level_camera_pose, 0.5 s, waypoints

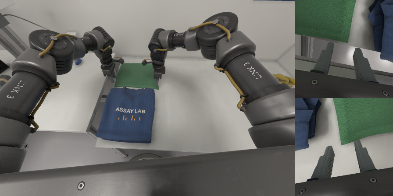R 63 535 514, 0 100 -1, 5 1 100, 38. L -236 535 536, 0 100 0, -4 0 -100, 37. Base. Head -5 55. Camera 1371, 0 82 57, 100 0 0
R516634378500600499505501600038 L441634384500600500496500400037 B500500500 E500500

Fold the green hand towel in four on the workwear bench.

R515645380500600500505500600037 L442644386500600500496500400037 E501500
